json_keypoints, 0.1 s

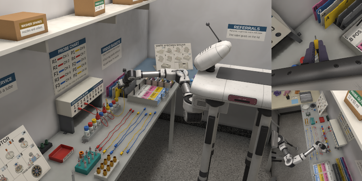R 871 -262 1043, 61 -38 -69, -53 -85 -1, 11. Base. Camera 18 1495 1934, 34 -84 -43, -93 -38 0
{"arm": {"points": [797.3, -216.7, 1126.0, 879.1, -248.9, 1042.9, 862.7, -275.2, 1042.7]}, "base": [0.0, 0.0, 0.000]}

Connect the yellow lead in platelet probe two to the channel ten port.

{"arm": {"points": [813.9, -212.0, 1151.3, 900.4, -227.0, 1068.8, 894.5, -246.2, 1068.6]}}
